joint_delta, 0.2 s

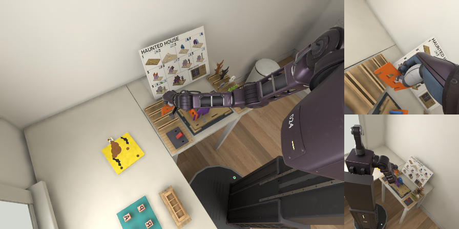R joints 7 18 -19 82 -22 -62 58, 478 -265 138, 3 -18 -98, 84 -53 12, 0, tips 13 33 103, 19 44 105, 5 44 105, -8 35 48, -18 35 43. Torso joints 926. Base. Camera 353 242 921, 10 -50 -86, -97 -25 3

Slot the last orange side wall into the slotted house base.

R423601492634582529442500t505533479i496481490m499482489r499501499l500500500 B500500500
